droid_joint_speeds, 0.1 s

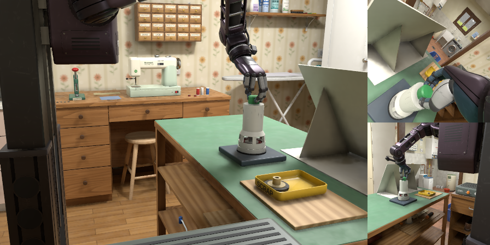R joints 112 3 -136 94 95 -80 154, 497 -69 176, 0 -1 -100, 29 -96 1, 24, tips 13 20 104, 20 57 105, 5 57 105, -9 36 47, -18 35 43. Torso joints 766. Base. Camera 93 -977 334, 21 95 -23, 98 -21 0

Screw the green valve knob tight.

[0.06, 0.06, -0.02, 0.23, -0.27, 0.15, -0.16, 0.65, 0.002, -0.022, 0.001, 0.000, 0.014, -0.001, 0.006, 0.022, 0.001, 0.000, 0.000, 0.000, 0.000, 0.000, 0.000, 0.000, 0.000, 0.000, 0.00]
